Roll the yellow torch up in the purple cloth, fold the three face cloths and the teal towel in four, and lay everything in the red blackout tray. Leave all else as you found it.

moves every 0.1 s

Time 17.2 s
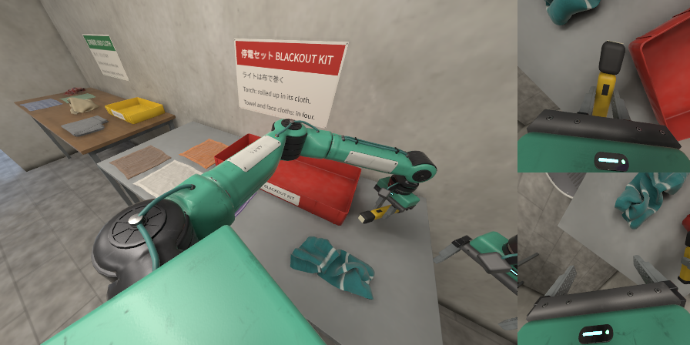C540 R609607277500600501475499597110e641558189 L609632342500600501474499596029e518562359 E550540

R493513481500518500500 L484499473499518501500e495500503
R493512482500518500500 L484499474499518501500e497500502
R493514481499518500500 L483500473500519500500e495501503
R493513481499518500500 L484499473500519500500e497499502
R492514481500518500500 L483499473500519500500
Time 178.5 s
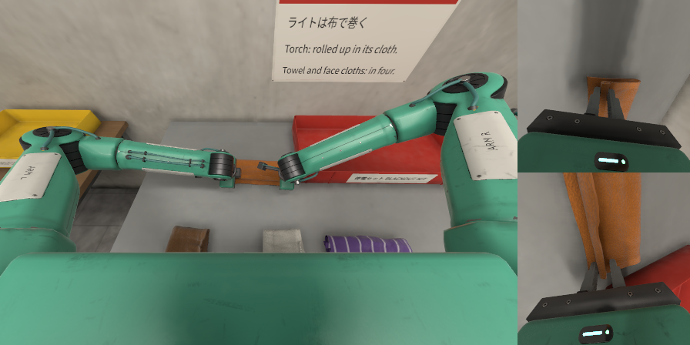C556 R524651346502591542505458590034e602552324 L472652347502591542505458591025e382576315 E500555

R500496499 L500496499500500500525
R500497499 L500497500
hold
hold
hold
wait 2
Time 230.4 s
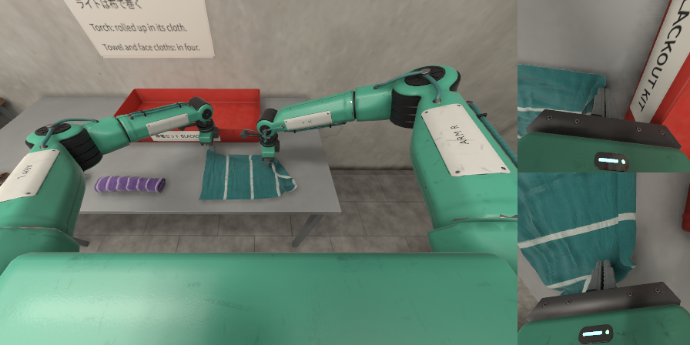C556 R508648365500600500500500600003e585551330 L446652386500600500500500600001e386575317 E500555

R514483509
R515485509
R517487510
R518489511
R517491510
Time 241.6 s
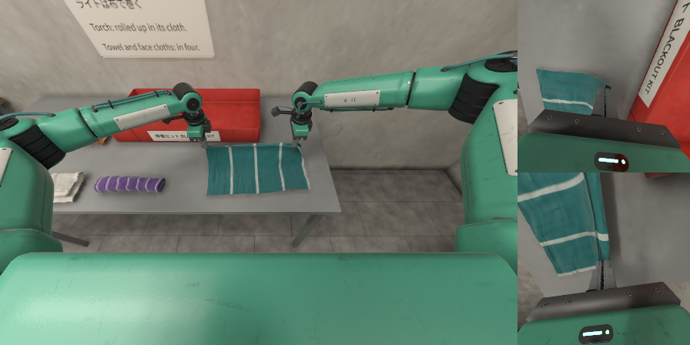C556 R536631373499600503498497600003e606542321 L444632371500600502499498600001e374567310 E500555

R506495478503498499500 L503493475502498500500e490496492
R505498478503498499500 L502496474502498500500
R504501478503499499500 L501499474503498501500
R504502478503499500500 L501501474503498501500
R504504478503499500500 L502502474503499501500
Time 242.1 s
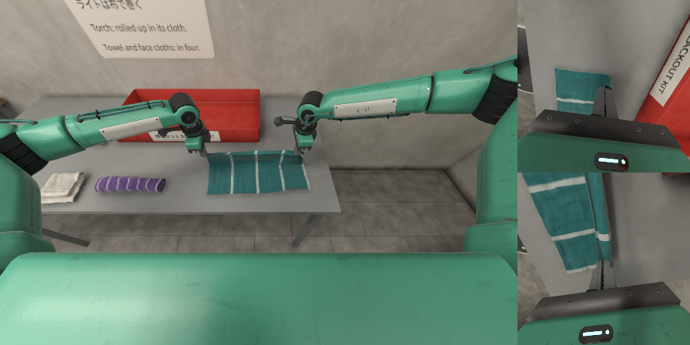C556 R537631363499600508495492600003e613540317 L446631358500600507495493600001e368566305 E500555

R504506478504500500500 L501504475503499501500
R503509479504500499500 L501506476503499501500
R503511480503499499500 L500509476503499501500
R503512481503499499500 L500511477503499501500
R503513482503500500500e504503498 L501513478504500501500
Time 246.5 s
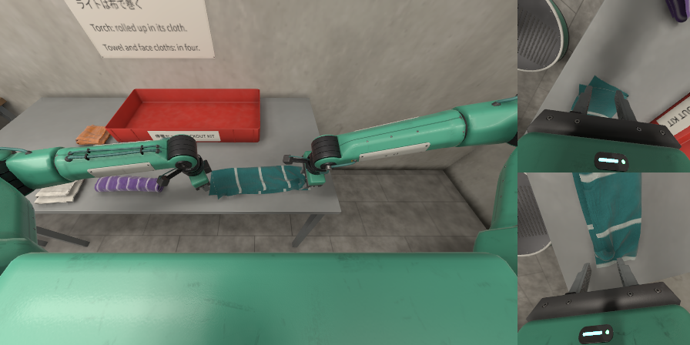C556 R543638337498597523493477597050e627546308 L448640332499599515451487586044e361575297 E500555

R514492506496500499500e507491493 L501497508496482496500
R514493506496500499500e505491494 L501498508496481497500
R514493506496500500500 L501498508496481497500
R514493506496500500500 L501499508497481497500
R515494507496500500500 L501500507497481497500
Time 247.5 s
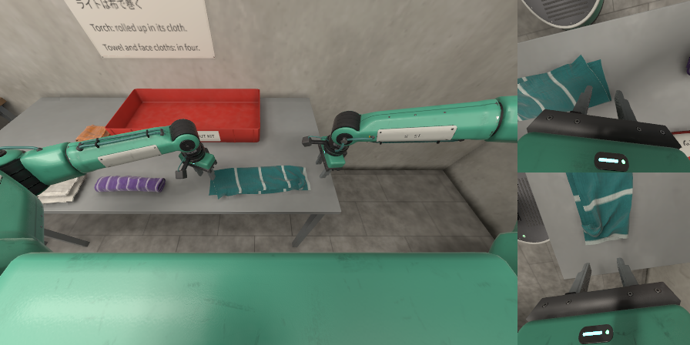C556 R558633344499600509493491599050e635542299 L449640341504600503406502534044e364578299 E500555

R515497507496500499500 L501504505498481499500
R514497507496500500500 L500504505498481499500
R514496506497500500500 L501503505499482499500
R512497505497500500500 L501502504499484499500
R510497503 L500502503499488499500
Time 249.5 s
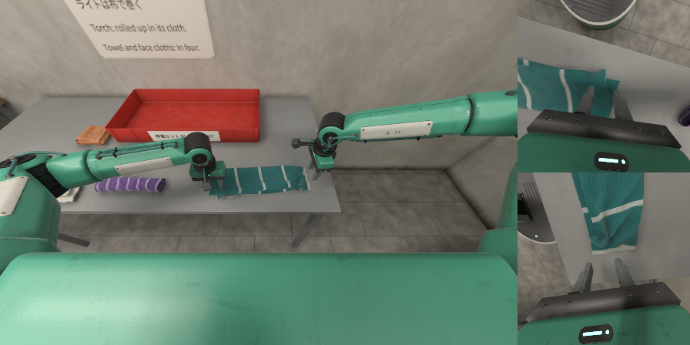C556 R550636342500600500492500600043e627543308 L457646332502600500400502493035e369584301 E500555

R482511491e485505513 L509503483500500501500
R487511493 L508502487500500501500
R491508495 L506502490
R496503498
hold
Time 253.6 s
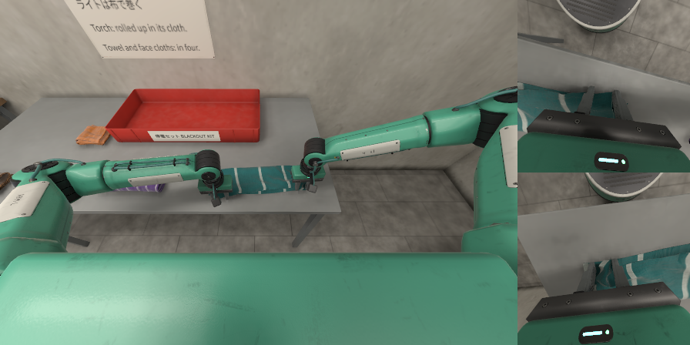C556 R543654336500600500400500493032e620552314 L462656325501600500400501493035e372591302 E500555

R500499500500500500497
R500500499500500500496
R500499499
R500499499500499500503
hold
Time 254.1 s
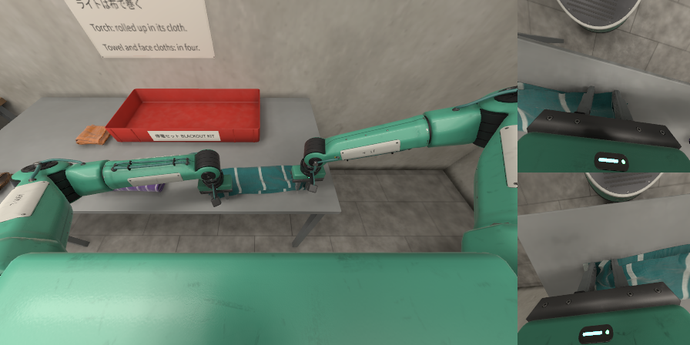C556 R543654336500600500400500493030e620552314 L462656325501600500400501493035e372591302 E500555

hold
R500499500500500500497 L499502499500500501497
hold
R500499499500501500497 L499502499499500501497
hold
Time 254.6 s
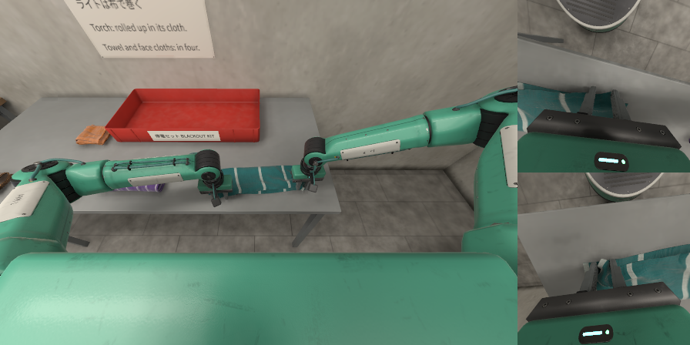C556 R543654336500600500400500493024e620552314 L462656325500600500400500493030e372591302 E500555

R499499499500500500497 L499502499500500500497
hold
R500500499500500500497 L499502499500500501497
R500500499
R500499499501500500497 L499502499499500500497
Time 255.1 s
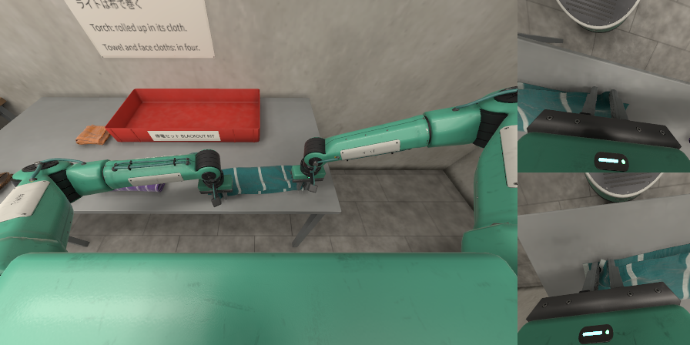C556 R543655336500600500400500493018e620552314 L462656325500600501400500493024e372591302 E500555

hold
R500499500500500500497 L499502499500500500497
hold
R500500499500500500497 L500502499500499501497
hold
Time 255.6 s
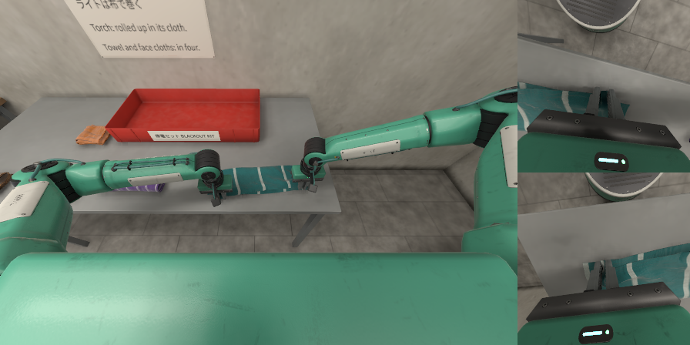C556 R543654336500600500400500493009e620552314 L462656325500600500400500493015e372591302 E500555

R500499499500500500497 L499502499500500500497
hold
L499502499499500500497
hold
L499502499500500501497
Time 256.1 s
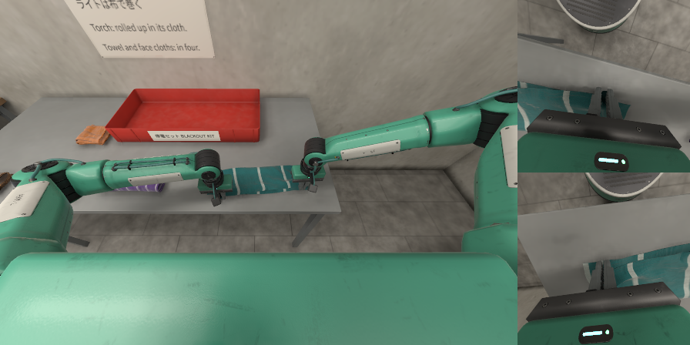C556 R543654336500600500400500493003e620552314 L462656325501600500400501493010e372591302 E500555

hold
hold
L500503499500500500497
R500499499500500500497 L500502499
R501496499 L498499500
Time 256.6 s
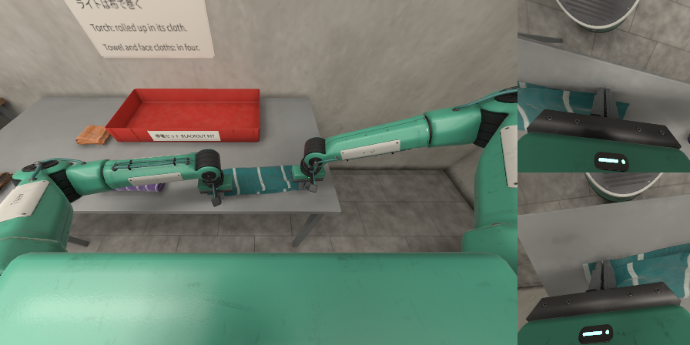C556 R543654336500600500400500493003e620552314 L462656325500600501400500493002e372591302 E500555

R503493500 L496495502
R504492500500500500505 L494491503
R504491499 L494489503500500500505
R503491499 L494489503e496490500
R503492500 L494490503
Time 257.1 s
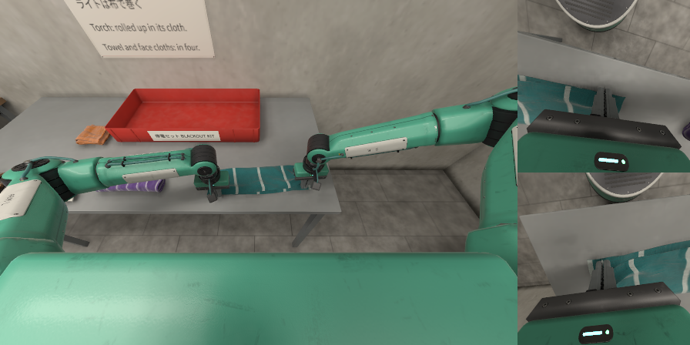C556 R544651336500600500400500493003e622550312 L459652326500600500400500493002e370588301 E500555

R502495500 L496494501
hold
hold
hold
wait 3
R501500498500496500500
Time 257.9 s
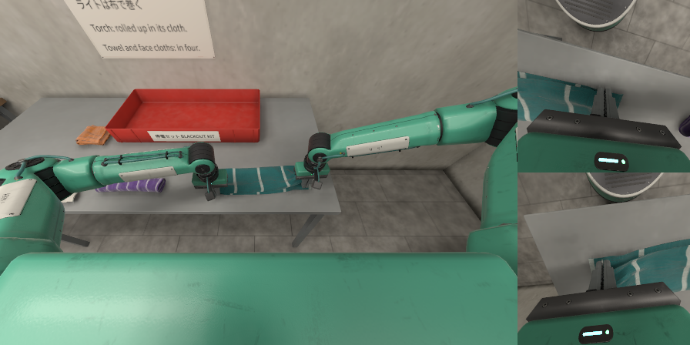C556 R545650337500600500400500493003e622550312 L458651327500600500400500493002e369587301 E500555

R502500498500492500500 L499500500
R503501498500488501500 L497501500
R504501498500485501500 L496501500
R504501497501483500500 L496501500
R504501497501483500500 L497501500
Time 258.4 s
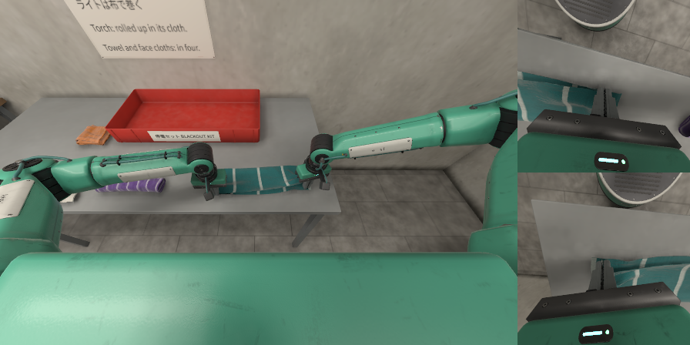C556 R546651336499600500404499474003e624550311 L457652327500600500400500493002e368587300 E500555

R504502498500483500500 L497502500
R505502498500483500500 L496502499
R504501498500483500500 L496502500
R504501497500483500500e500496500 L496501500
R504501497500484500500 L496501500
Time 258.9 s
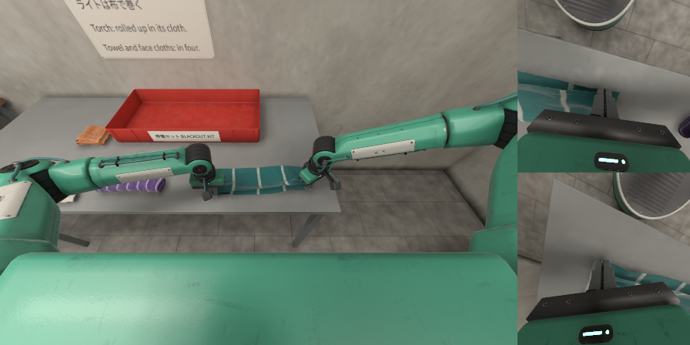C556 R548652335499600500418499443003e625549310 L455653328500600500400500493002e367587299 E500555

R504501498500486500500 L496501499
R503500499500490499500 L497501499
R503500499500493499500
R502500499501496500500 L498500500
hold
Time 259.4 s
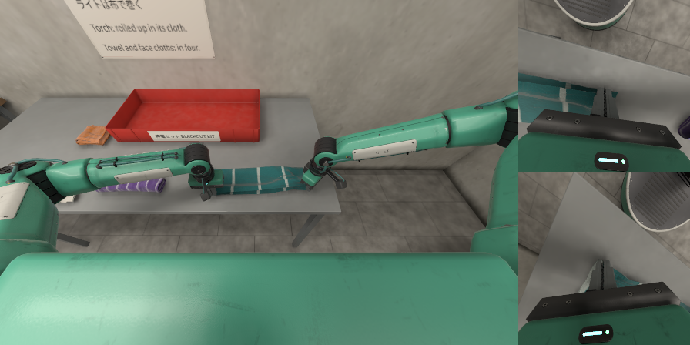C556 R550653335500600500430500429003e625548310 L454653328500600500400500493002e367586298 E500555

R501499499500500500500
hold
hold
hold
R498500498 L500500498
R496500497 L500501496
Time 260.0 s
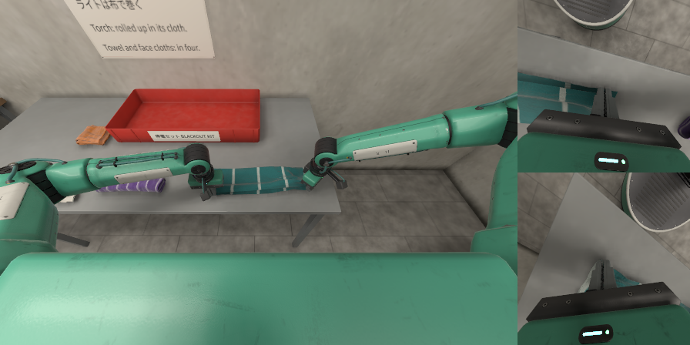C556 R549653334500600500430500429003e625549310 L454653328500600500400500493002e366587298 E500555

R494500496 L499501496
R494500496 L499501496
R494501496 L500501496
R494501497 L500501496
hold
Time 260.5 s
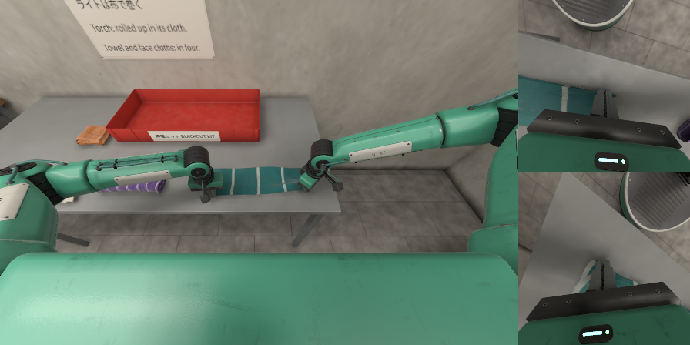C556 R546653333500600500430500429003e623549312 L454654326500600500400500493002e366587298 E500555

hold
hold
hold
R500499498500500500540 L500498499500500500540
R500498498500500500540 L500498499500500500540
R500497499500500500535 L500497499500500500538
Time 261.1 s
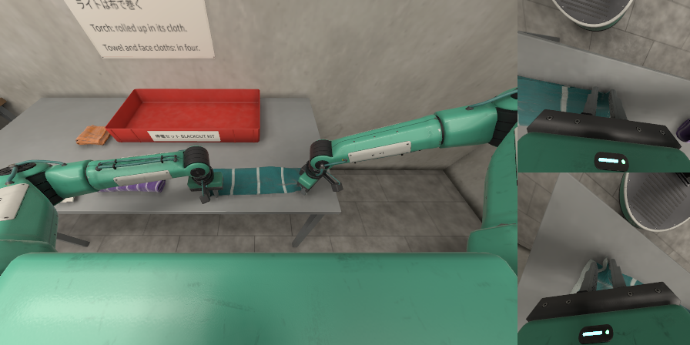C556 R546653333500600500429500429035e623549312 L454654326500600500400500493032e366587297 E500555

hold
hold
hold
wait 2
R500491499 L500494499
R501482499 L500488499
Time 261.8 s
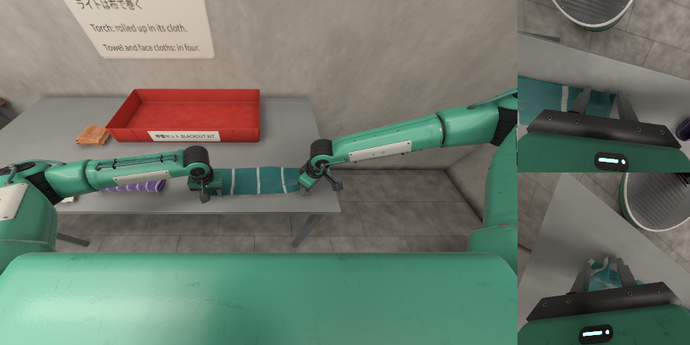C556 R546652333500600500429500429048e623549311 L454653326500600500400500493048e366587297 E500555

R504473501500503500500 L500483500
R508470503500507500500e510482490 L500481501
R513473507500511500500 L499481506
R519481509500515500500 L498485512500500499500
R521487511500518500500 L497491517
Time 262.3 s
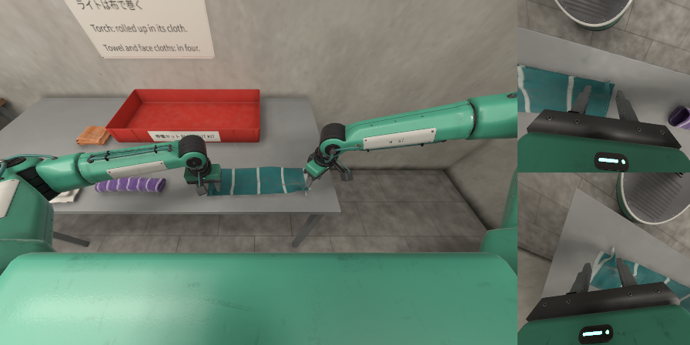C556 R550640335500600500422500438048e629542305 L453645328500600500400500493048e365583299 E500555

R522489511500519499500 L497496519500500499500
R522489511500518499500 L497499520500500499500
R521489511500518500500 L497499520500500498500
R520490510500516500500 L497499518
R518491508500514500500 L497499516501500499500e503496505
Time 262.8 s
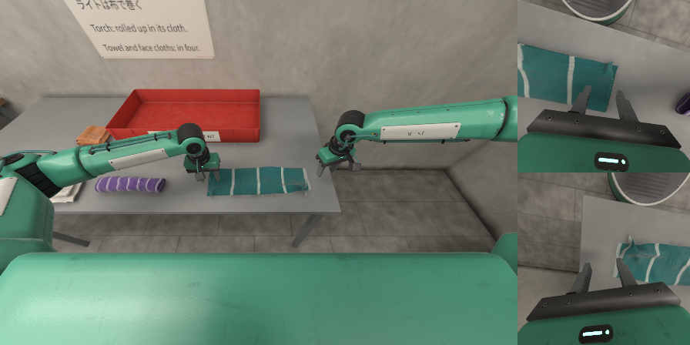C556 R562634341500600500406500467048e636541298 L452644339503600500400503493048e366582300 E500555

R514493507500512500500e504496494 L498500512
R510494505500509500500 L499499509
R505496502 L499499504
L499499501
hold
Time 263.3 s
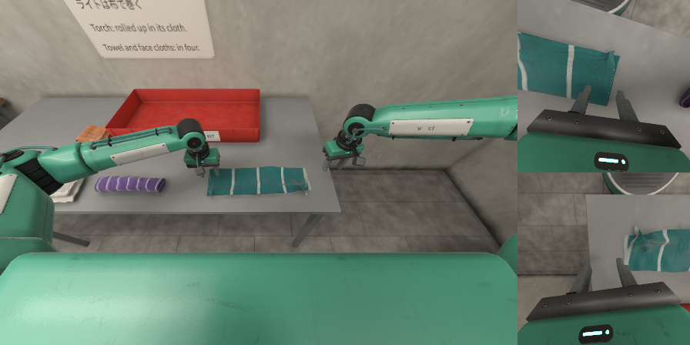C556 R567631344499600500402499482048e638539295 L451644344503600500400503493048e367581301 E500555

hold
L500507499500500499496
L500513499500501499500
L499517498500501499500
L499516498500501499500
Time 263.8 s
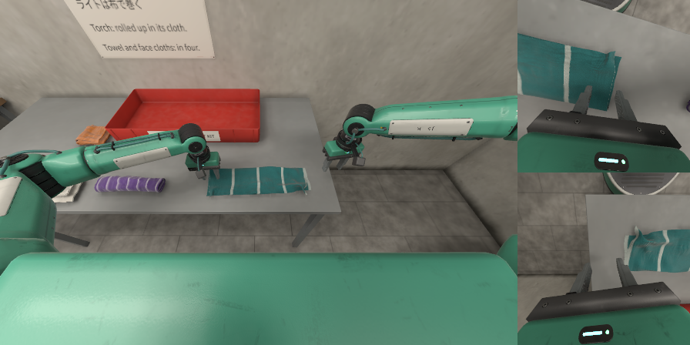C556 R567631344499600500402499482048e638539295 L451649344504600500400504494044e367583300 E500555

L499517499500501499500
L500515499501501499500
L500512499501501499497
L499507499
L499504499
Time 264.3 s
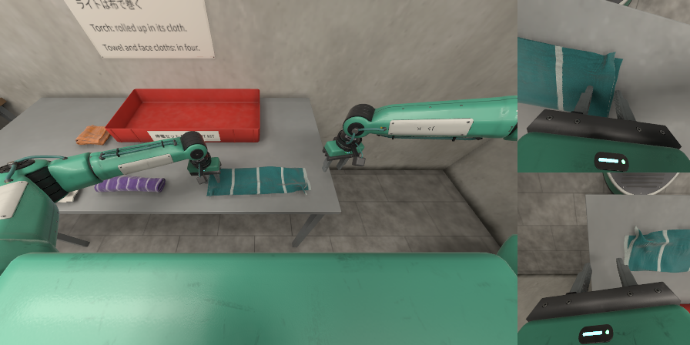C556 R567631344499600500402499482048e638539295 L451655344506600501400506495041e367586299 E500555

L500503499
L501502499
hold
L500502499
hold
L500502499499500499497
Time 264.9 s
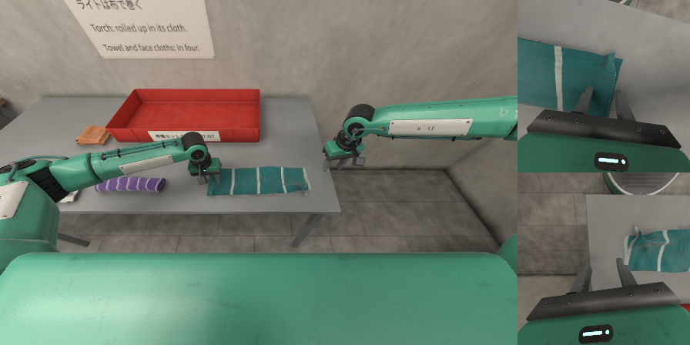C556 R567631344499600500402499482048e638539295 L451656344505600501400505495041e367586299 E500555

L500502499499500499496
hold
L500502499500500500497
hold
L500502499500500500497
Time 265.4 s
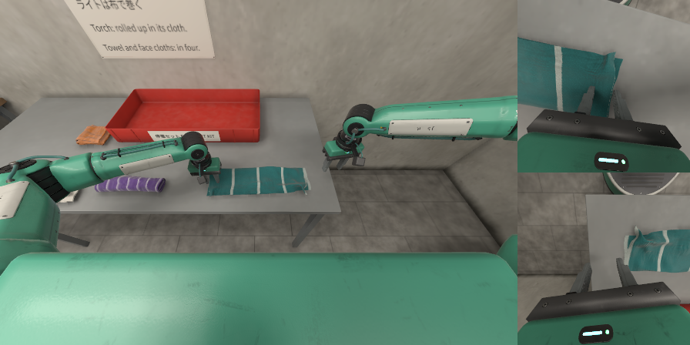C556 R567631344499600500402499482048e638539295 L451656344505600500400505495035e367586299 E500555

hold
L500501499500500499497
hold
L500501499500500500497
L500501499500500500500
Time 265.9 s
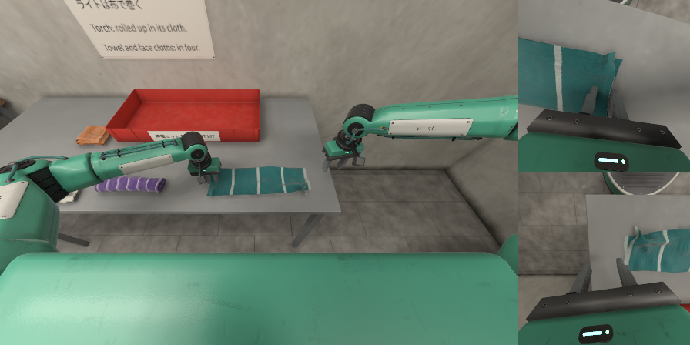C556 R567631344499600500402499482048e638539295 L451656344505600500400505496026e367586299 E500555

L500501499500500500497
hold
L500501499500500499497
hold
L500501498500500500497
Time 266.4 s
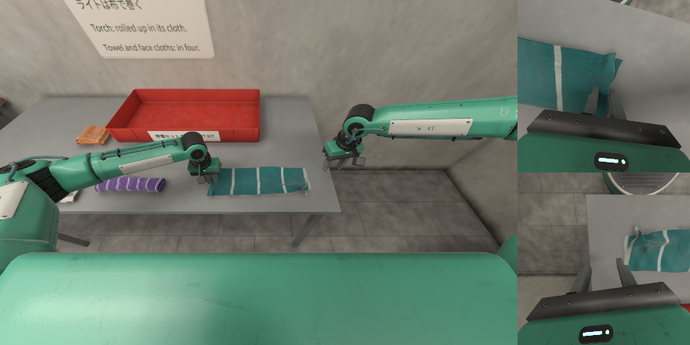C556 R567631344499600500402499482048e638539295 L451656344506600500400506496020e367586299 E500555

hold
L500501499500500500497
hold
L500501499500500500497
hold
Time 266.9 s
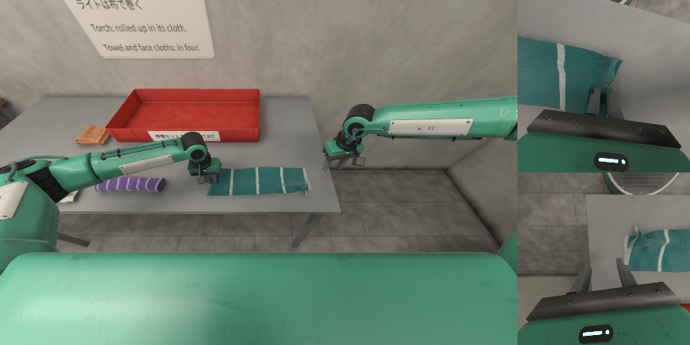C556 R567631344499600500402499482048e638539295 L451656344506600501400506496014e367586299 E500555

hold
hold
hold
L500501499500500500496
hold
L500501498500499500497
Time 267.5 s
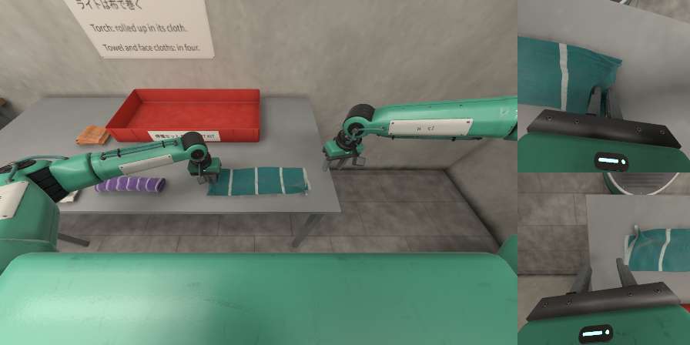C556 R567631344499600500402499482048e638539295 L451656344506600501400506496010e367586299 E500555

hold
hold
hold
R512497498500502499500 L506494499500501500497
R524495498500504499500 L512487499500501501500
R530493497500504500500e520511476 L519481500500500502497
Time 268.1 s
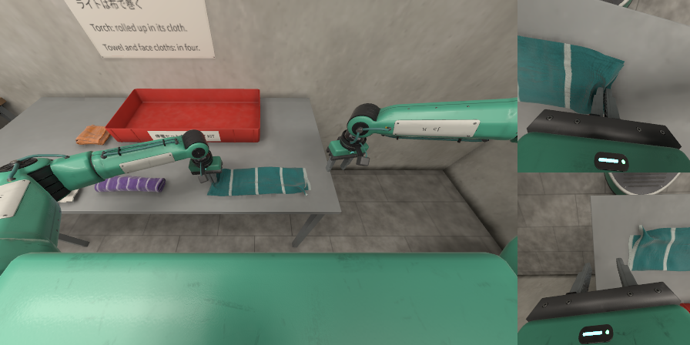C556 R571631344500600500401500484048e641539292 L452654344506600501400506496004e369586301 E500555

R530493497501504501500e519513475 L523475500500500502500
R530494497500504500500 L525473500500500502500
R529493498500504500500 L524475499500500502500
R529492498500504500500 L523476500500500502500e520491520
R529493497500504500500 L523476500500500503505
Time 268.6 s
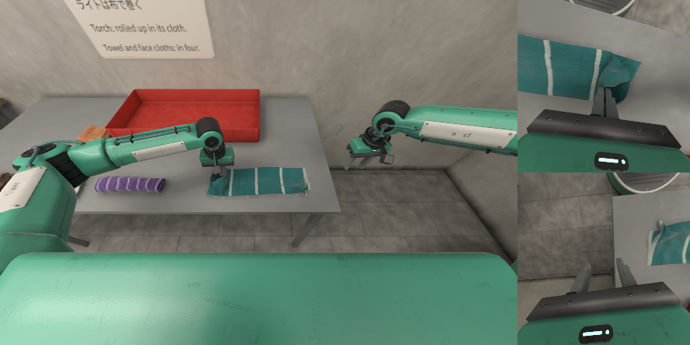C556 R588627343499600500400499492048e649543278 L465641344501600501400501496002e378583310 E500555

R529494497500504499500 L524477500
R529494497500504499500 L524479500499500502500
R529493497500504500500 L523480500500500502500
R527493498500504500500 L522482500500500502500
R516495498 L514489500
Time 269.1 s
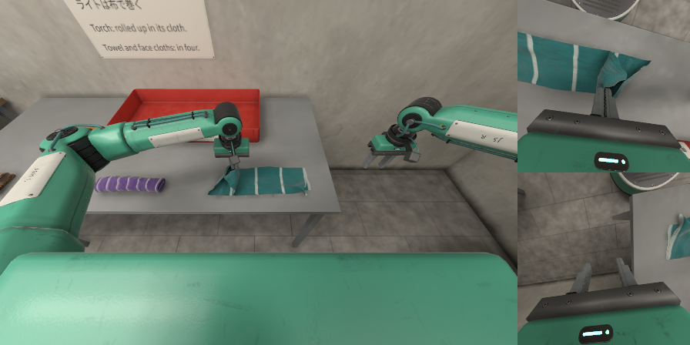C556 R603624342499600500400499499048e654546267 L477630345497600500400497496002e389579319 E500555

R505498498 L504496499500500501500
hold
hold
R499499499
L500499499
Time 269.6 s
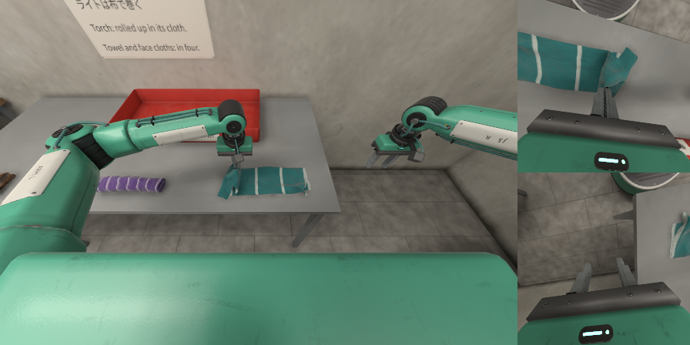C556 R605624342500600500400500500048e655546266 L479629345496600500400496496002e391578320 E500555

hold
hold
hold
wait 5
L495503499
L490506499500500499500
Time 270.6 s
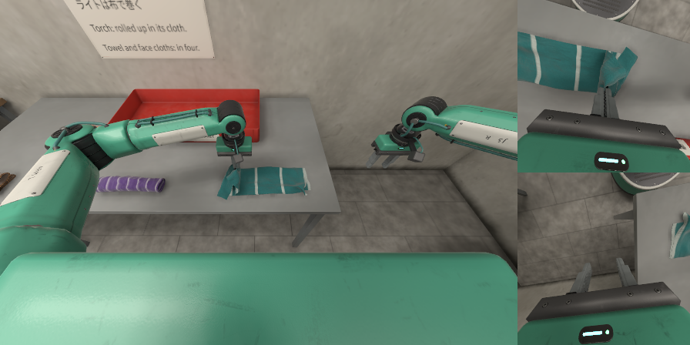C556 R605624342500600500400500500048e655546266 L478630345496600500400496496002e391579320 E500555

L485510498500500498500
L482512498500500498500
L481513499
L481513499500500498500
L481513498e483502488
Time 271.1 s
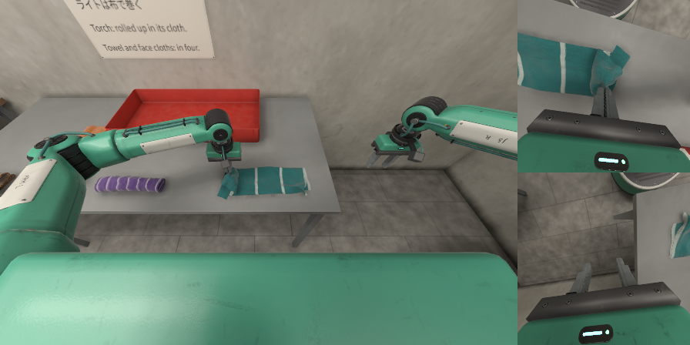C556 R605624342500600500400500500048e655546266 L469637344500600500400500496002e382581314 E500555

L481512498501500498500
L481512499501500498500
L480512499
L480512499500500499500
L481513498500500499500
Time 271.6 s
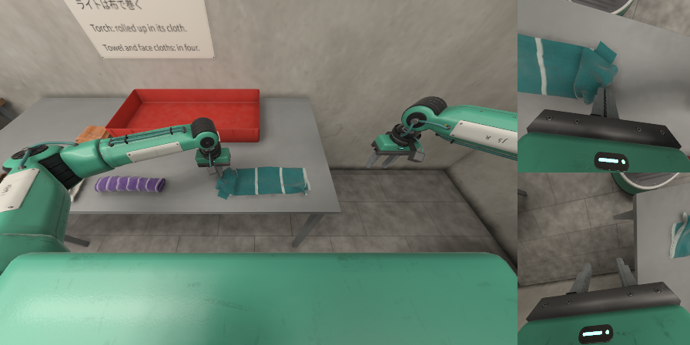C556 R605624342500600500400500500048e655546266 L459644344502600500400502496002e374583307 E500555

L481514498500500499500
L482513499500500499500
L483513499
L485512499
L489510499
